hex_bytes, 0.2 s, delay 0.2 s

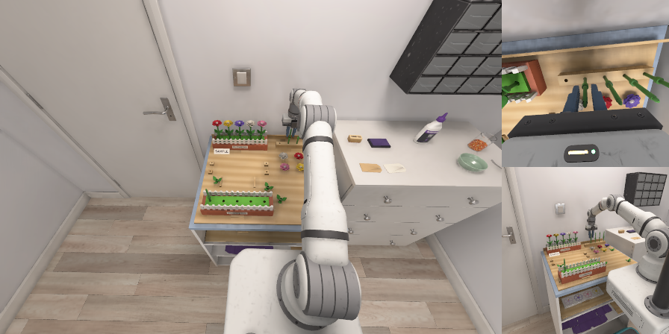R 219 682 787, 0 100 0, 100 0 -2, 22. Base. Head 2 51. Camera 793, 0 78 63, 100 0 0

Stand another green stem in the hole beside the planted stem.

7FF80080F800800800FFF800800800800800
